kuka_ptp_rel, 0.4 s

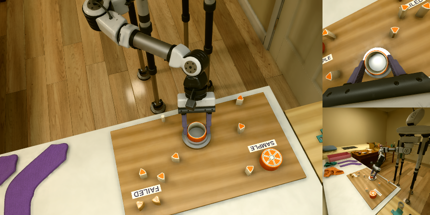R joints 83 85 -95 120 -125 73 64, 732 -199 54, 48 -19 -86, -37 -93 0, 61. Torso joints 577. Camera 1145 -407 963, -50 13 -85, 37 92 -8

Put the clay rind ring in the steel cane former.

PTP_REL {A1 -0.01, A2 -0.07, A3 -0.11, A4 -0.03, A5 -0.09, A6 -0.05, A7 -0.01}
GRIP(75.9)
